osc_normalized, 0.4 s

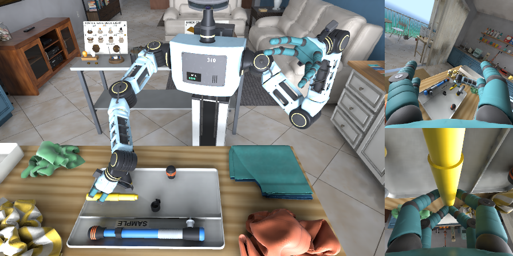R 634 -279 56, 17 -59 -79, 97 22 5, 22, tips 19 -21 130, 19 17 131, -19 4 130, -19 -6 131. L 406 296 531, 79 -61 -7, -54 -74 39, 112, tips 19 66 131, 19 -66 131, -19 -66 131, -19 66 131. Base. Camera 1033 208 765, -76 -22 -61, -27 96 -1

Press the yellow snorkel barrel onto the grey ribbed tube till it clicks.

[-0.057, -0.124, 0.231, 0.315, -0.268, -0.136, 0.87, 0.000, 0.000, 0.000, 0.000, 0.000, 0.000, 0.000, 0.000, 0.000, 0.000, 0.000, 0.000, -0.001, -0.003, 0.001, 0.000, 0.000, 0.000, -1.00, 0.000, 0.000, 0.000, 0.000, 0.000, 0.000, 0.000, 0.000, 0.000, 0.000, 0.000, 0.000, 0.000, 0.000, 0.000]
